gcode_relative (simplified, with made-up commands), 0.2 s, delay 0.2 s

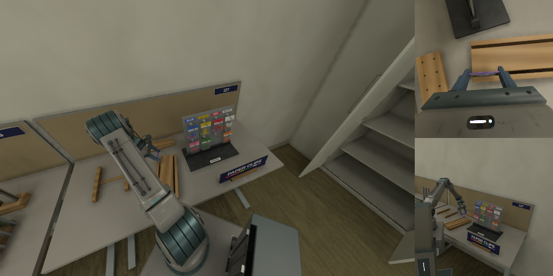R 462 -362 93, -48 -30 -83, -53 85 0, 64. Base. Head -69 43. Camera -47 72 788, 26 -69 -68, -94 -35 0

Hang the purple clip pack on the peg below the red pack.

G91 G1 X-2.4 Y-0.6 Z24.8 A0.2 B-0.4 C1.8 S61.6
